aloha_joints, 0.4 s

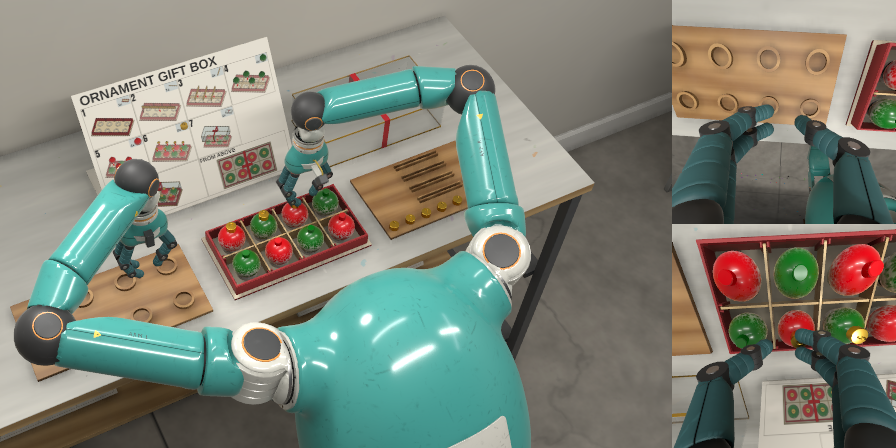R joints 136 54 -92 102 111 -80 -16, 484 -56 94, 0 3 -100, 0 100 3, 24, tips 0 -21 145, 12 20 147, -12 20 147. L joints 118 95 -70 120 -72 97 -37, 430 300 132, 1 4 -100, 0 -100 -4, 23, tips 0 21 145, 12 -19 146, -12 -19 147. Torso joints 360. Base. Camera -585 524 1543, 53 -33 -79, -47 -88 5
[2.059, 1.656, -1.224, 2.090, -1.252, 1.690, -0.637, 0.18, 0.000, 0.021, 0.145, 0.012, -0.019, 0.146, -0.012, -0.019, 0.147, 2.371, 0.948, -1.605, 1.787, 1.931, -1.390, -0.286, 0.19, 0.000, -0.021, 0.145, 0.012, 0.020, 0.147, -0.012, 0.020, 0.147, 0.360, 0.000, 0.000, 0.000]

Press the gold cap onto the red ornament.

[2.060, 1.654, -1.224, 2.089, -1.252, 1.691, -0.636, 0.18, 0.000, 0.021, 0.145, 0.012, -0.019, 0.146, -0.012, -0.019, 0.147, 2.372, 0.895, -1.627, 1.765, 1.925, -1.361, -0.265, 0.16, 0.000, -0.018, 0.146, 0.012, 0.015, 0.147, -0.012, 0.015, 0.147, 0.360, 0.000, 0.000, 0.000]
